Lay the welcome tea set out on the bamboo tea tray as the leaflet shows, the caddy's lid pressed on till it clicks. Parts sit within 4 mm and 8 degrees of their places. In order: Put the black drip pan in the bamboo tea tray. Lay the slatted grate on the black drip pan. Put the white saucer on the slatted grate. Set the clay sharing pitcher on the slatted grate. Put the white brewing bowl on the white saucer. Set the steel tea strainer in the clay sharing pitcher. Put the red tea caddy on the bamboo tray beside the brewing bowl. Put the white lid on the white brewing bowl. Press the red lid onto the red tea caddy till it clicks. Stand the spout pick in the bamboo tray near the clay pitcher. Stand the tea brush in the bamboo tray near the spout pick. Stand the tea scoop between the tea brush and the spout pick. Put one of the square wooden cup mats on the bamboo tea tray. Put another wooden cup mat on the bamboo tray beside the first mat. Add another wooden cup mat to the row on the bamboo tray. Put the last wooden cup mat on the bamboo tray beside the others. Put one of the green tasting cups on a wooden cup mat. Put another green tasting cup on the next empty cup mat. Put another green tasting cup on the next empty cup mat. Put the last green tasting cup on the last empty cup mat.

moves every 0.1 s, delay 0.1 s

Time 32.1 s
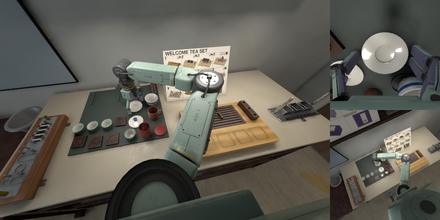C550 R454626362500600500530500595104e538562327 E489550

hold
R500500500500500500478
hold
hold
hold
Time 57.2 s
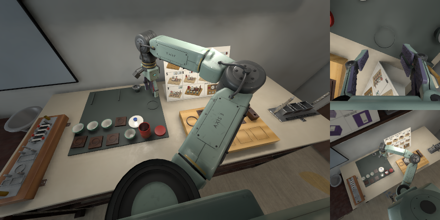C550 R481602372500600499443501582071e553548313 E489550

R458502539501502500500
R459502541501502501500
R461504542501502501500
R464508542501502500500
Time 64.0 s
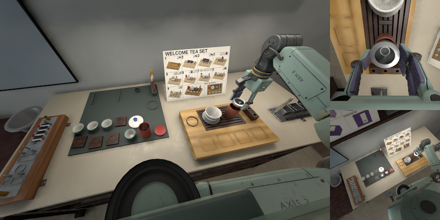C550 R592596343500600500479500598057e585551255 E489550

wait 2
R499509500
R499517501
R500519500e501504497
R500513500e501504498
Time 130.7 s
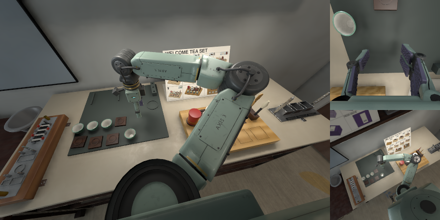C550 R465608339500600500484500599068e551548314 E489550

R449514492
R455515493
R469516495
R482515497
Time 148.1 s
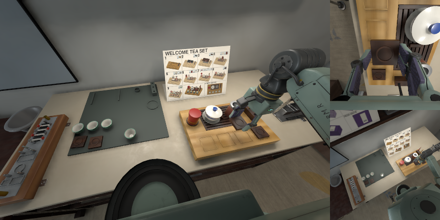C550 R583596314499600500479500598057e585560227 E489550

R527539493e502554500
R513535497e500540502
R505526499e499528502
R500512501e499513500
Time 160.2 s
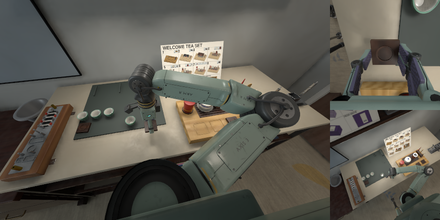C550 R487609319499600500479500598057e572560297 E489550

R557500508e527500443
R557500507e521502446
R557500505e516497445
R558500505e512497448
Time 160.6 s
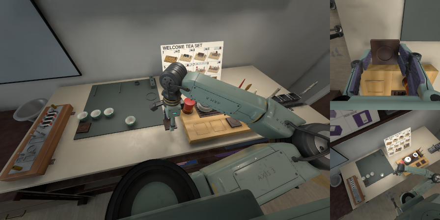C550 R511609322499600500479500598057e584563275 E489550

R557499504e508502455
R557500505e505499458
R557500504e502493460
R558499503e500495466
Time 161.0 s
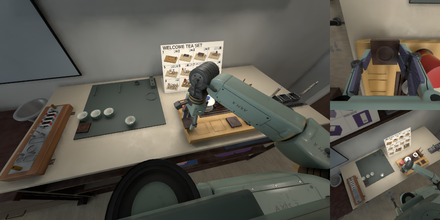C550 R534609324499600500479500598057e588563255 E489550

R557499502
R557501502
R552503501
R546505501
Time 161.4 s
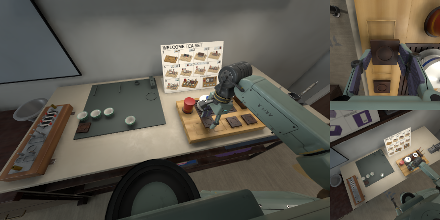C550 R558609325499600500479500598057e588563242 E489550

R534510501
R520512500
R507509500
hold
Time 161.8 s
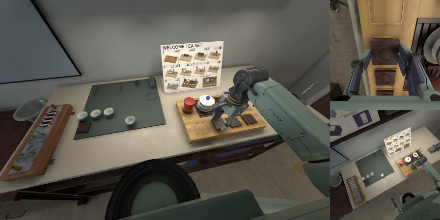C550 R570613325500600500479500598057e588566238 E489550

hold
hold
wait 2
R500504501
R499507502
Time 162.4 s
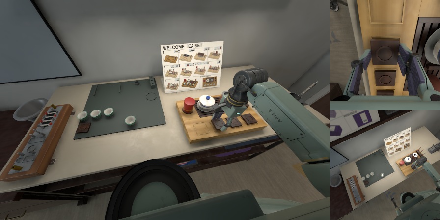C550 R570613325500600500479500598057e588567238 E489550

R499508502
R500506501
R500504500
hold
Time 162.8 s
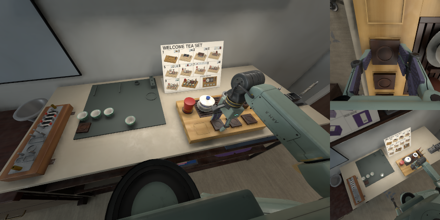C550 R570616326500600500479500598057e588568238 E489550

hold
R500500500500500500500
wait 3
R500500500500500500510
hold
hold
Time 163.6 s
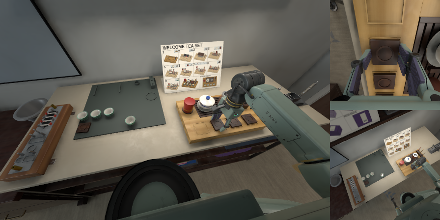C550 R570616326500600501479499598058e588568238 E489550

hold
hold
hold
R500497500
R499487500
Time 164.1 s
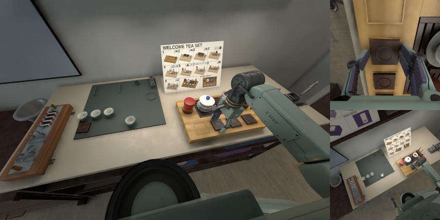C550 R569616326500600501479500598067e588568238 E489550

R493481500500502500500
R479482500500504500500
R463489499500507500500
R451494499500509500500
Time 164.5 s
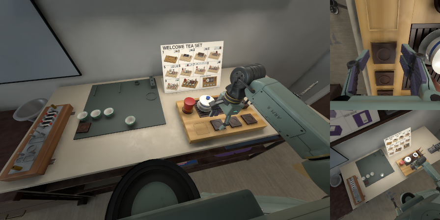C550 R564610326500600501483499599067e588565239 E489550

R445499498500511500500
R442501497500513501500
R440501496499514501500
R440501495499515501500
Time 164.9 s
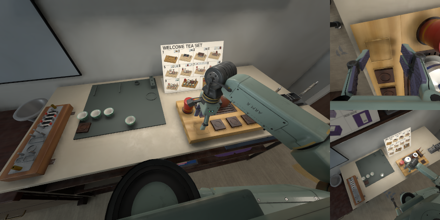C550 R542609325501600501499499600067e588560246 E489550

R440501495500516500500
R441502495500517501500
R441502494500517501500
R442502494500518501500
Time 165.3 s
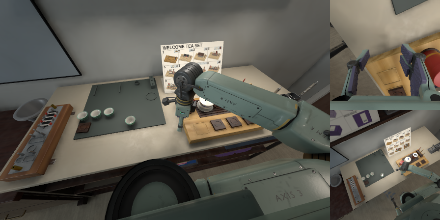C550 R517610322501600500522500598067e585552260 E489550

R441501494500518501500e482489550
R440501495500518501500e478494556
R439502495500519501500e475502561
R441502496500519501500e469504561
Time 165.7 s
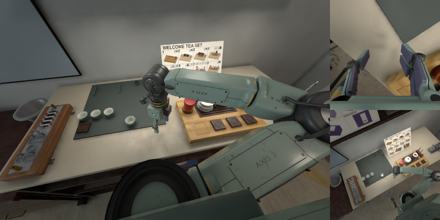C550 R493610320501600500546500589067e577545280 E489550

R441502496500519501500e464506560
R441501497501519501500e456504557
R442501497501519501500e452505552
R441501498500518501500e446499546
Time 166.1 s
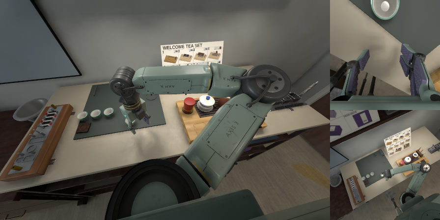C550 R469611318501600500568499573067e561546305 E489550

R441502499500518501500e445503542
R441501500500518501500e443505537
R441502501500518501500e442500529
R440501503501517501500e440494522
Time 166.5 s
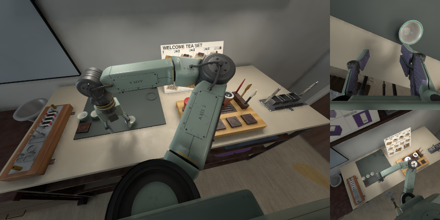C550 R445611317501600499584500554067e538547323 E489550

R440501505501516501500e440506521
R441501506501516501500e442512518
R443502508500515501500e444507511
R442502510501514501500e444501505
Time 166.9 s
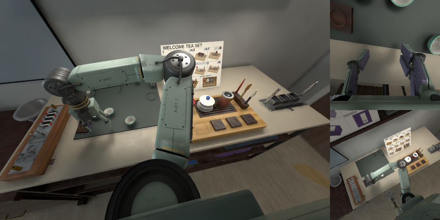C550 R420612318501600499594499533067e512549332 E489550

R444502511501512501500e447502502
R447505512501511501500
R457508512501509501500
R471512509501506501500
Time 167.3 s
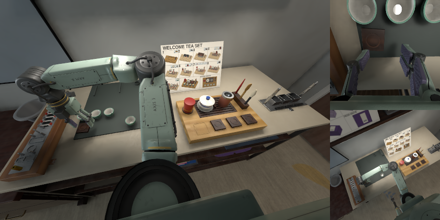C550 R398614322501600499599499517067e490550333 E489550

R484512506
hold
R499502502
hold
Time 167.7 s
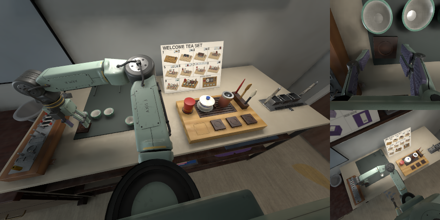C550 R392617324500600500599500513067e482552332 E489550

hold
R501508501500501500500
R501516501
R501519501
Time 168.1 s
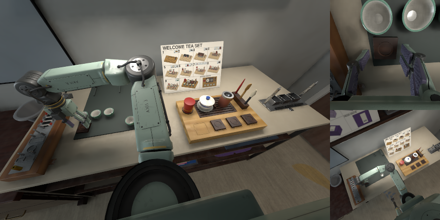C550 R392619324500600500599500512067e482553333 E489550

R500515500
R500509500
R500503500
hold
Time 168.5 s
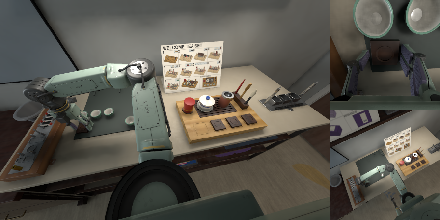C550 R392625324500600500599500512067e482556333 E489550

R500499500500500500485
hold
hold
hold
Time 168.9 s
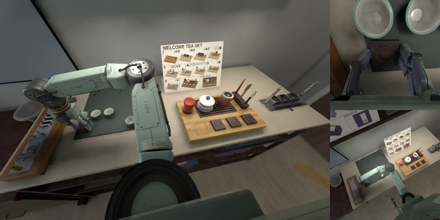C550 R392625324500600500599500512058e482556333 E489550

hold
hold
R500500500500500500493
hold
hold
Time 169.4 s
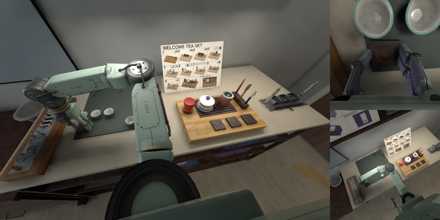C550 R392625324500600500599500512057e482556333 E489550

R500500500500500500504
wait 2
R502490500
R507479500
R520472499
R535473499
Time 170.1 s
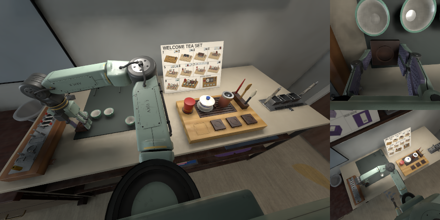C550 R394619324500600500599500512057e483554333 E489550

R548479499500499500500
R556485499
R558492498e558497496
R558496498499499499500
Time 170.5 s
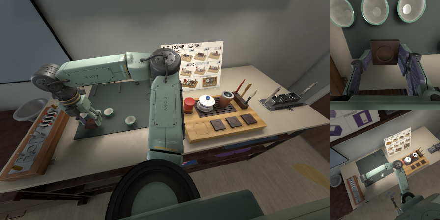C550 R414611324499600501599501513057e501547332 E489550

R560499498
R560499498499499499500
R560499498
R559500498499499499500
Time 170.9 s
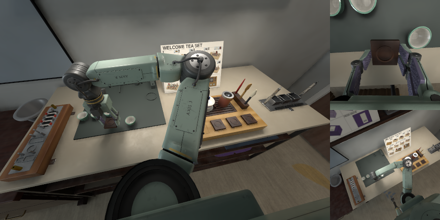C550 R438610323499600501599501515057e526547328 E489550

R559500498499499499500e557508472
R559500498499499499500e556512468
R559499498
R559500498499499499500
